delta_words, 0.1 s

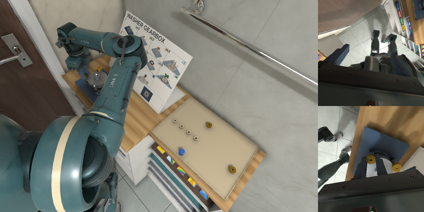R -300 593 573, 0 100 -1, 23 1 97, 23. L -593 226 286, 0 100 0, 100 0 2, 110. Base. Camera 679, 6 82 57, 100 -8 0

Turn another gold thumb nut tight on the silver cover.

R up 1 cw 3 close 10 L right 0 B500500500
